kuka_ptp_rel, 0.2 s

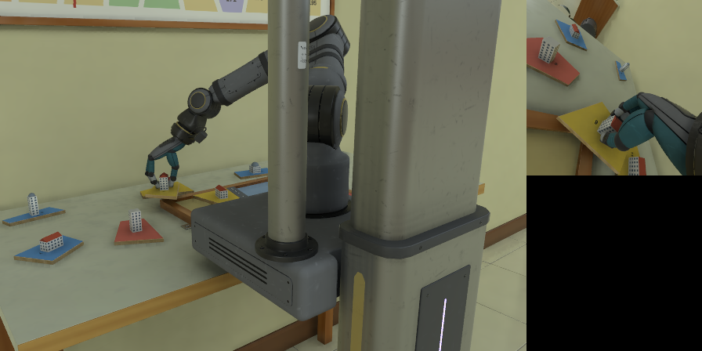R joints 56 59 68 111 -44 27 -33, 485 90 58, 0 -1 -100, 51 86 -1, 17, tips 12 24 105, 17 53 105, 4 53 106. Torso joints 538. Base. Camera -530 552 378, 77 -58 -27, -60 -80 0

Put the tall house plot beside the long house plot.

PTP_REL {A1 4.25, A2 5.01, A3 3.68, A4 0.39, A5 -0.93, A6 7.11, A7 -8.76}
GRIP(2.1)
